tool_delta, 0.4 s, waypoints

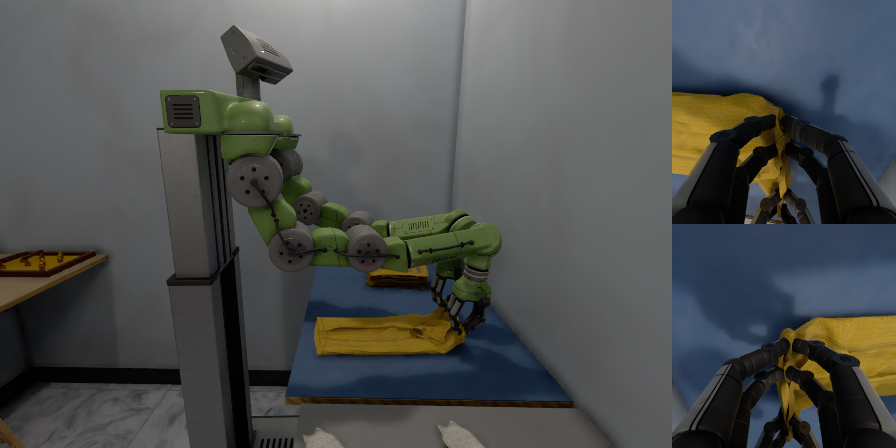R 342 498 833, -11 99 7, -99 -10 -2, 0, tips 19 0 145, 18 15 146, -18 8 148, -18 -8 147. L 338 498 961, -10 99 -7, 99 10 2, 2, tips 18 3 146, 18 -14 147, -18 -9 147, -18 7 147. Base. Camera 563, 0 24 97, 100 1 0

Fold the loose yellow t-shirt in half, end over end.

R498539467503500500500t500539464i500443446m500444438r500556439 L497462468497500500498t500459463i500557444m500557439r500445440 B500500500
